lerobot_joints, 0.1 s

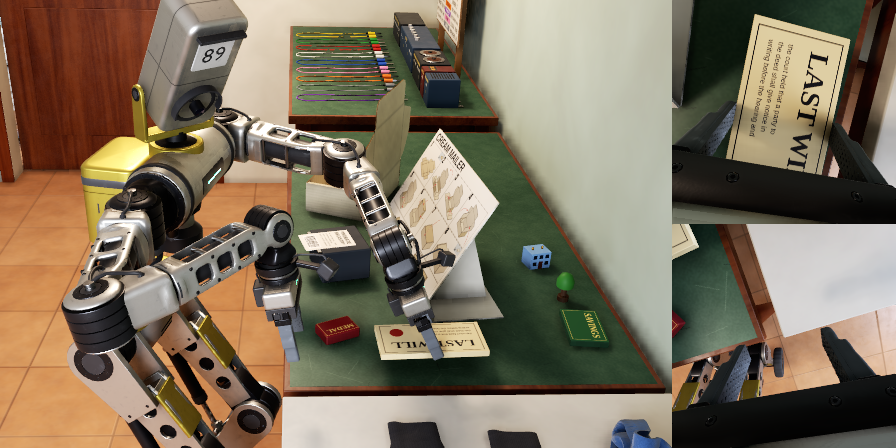R joints 92 79 -80 135 -90 91 -133, 338 -279 147, 20 3 -98, 15 -99 0, 76. L joints 89 -11 -100 56 70 -78 87, 553 -82 57, 40 11 -91, 27 -96 0, 98. Torso joints 327. Base. Camera 600 -1370 915, -16 88 -44, 98 19 3
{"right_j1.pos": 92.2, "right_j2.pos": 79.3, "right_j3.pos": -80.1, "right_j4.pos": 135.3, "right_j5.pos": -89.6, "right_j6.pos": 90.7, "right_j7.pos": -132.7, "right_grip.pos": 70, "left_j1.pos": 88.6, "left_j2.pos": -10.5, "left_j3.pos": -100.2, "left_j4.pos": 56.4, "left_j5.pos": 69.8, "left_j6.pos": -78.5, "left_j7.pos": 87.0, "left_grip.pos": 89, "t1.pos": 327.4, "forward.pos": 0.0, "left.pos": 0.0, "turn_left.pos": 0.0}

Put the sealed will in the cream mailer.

{"right_j1.pos": 91.6, "right_j2.pos": 76.9, "right_j3.pos": -80.5, "right_j4.pos": 135.4, "right_j5.pos": -90.2, "right_j6.pos": 90.4, "right_j7.pos": -131.4, "right_grip.pos": 70, "left_j1.pos": 93.5, "left_j2.pos": -1.9, "left_j3.pos": -98.0, "left_j4.pos": 73.3, "left_j5.pos": 70.6, "left_j6.pos": -81.1, "left_j7.pos": 87.1, "left_grip.pos": 80, "t1.pos": 328.9, "forward.pos": 0.0, "left.pos": 0.0, "turn_left.pos": 0.0}
